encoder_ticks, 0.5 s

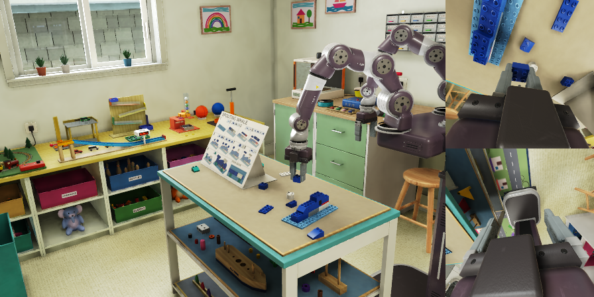R joints -30 27 20 114 0 20 30, 349 -22 165, 0 0 -100, 0 -100 0, 94. L joints 62 28 35 95 2 22 51, 235 512 127, 1 0 -100, 91 41 1, 30. Torso joints 741. Base. Camera -860 1507 731, 82 -49 -31, -53 -85 -5
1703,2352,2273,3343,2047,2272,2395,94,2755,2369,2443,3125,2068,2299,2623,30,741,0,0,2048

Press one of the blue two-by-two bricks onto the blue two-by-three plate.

1703,2352,2273,3343,2045,2272,2396,94,2926,2430,2379,3022,2052,2406,2366,0,741,0,0,2048
